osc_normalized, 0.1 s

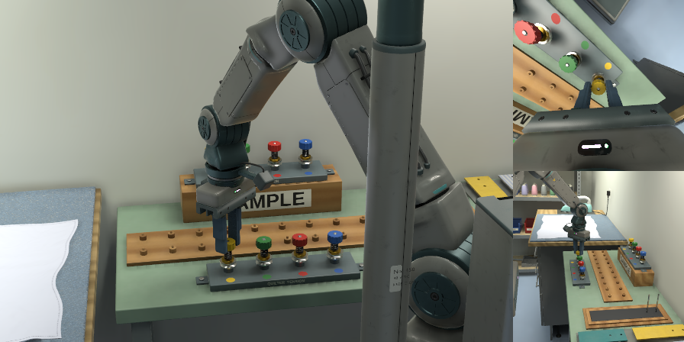R 475 227 73, 0 0 -100, -66 75 0, 27. Base. Camera -845 466 791, 90 -20 -40, -22 -97 -2

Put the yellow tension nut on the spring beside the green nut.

[0.000, 0.000, 0.000, 0.000, 0.001, -0.004, 0.24, 0.000, 0.000, 0.000]
